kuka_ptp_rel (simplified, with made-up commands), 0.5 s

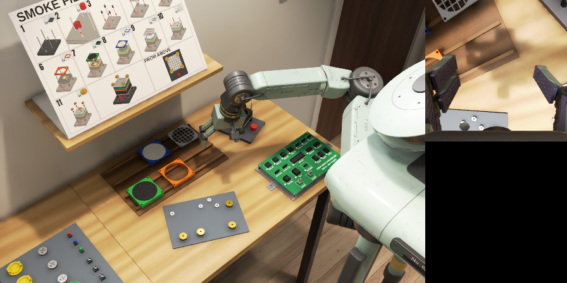R joints 56 104 -73 121 -82 89 -87, 673 56 102, 25 4 -97, -42 -90 -14, 96. Torso joints 569. Base. Camera -129 732 1164, 54 -44 -71, -62 -78 1

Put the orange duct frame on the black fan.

PTP_REL {A1 -15.23, A2 2.16, A3 -5.84, A4 -2.41, A5 -5.53, A6 -1.95, A7 -6.70}
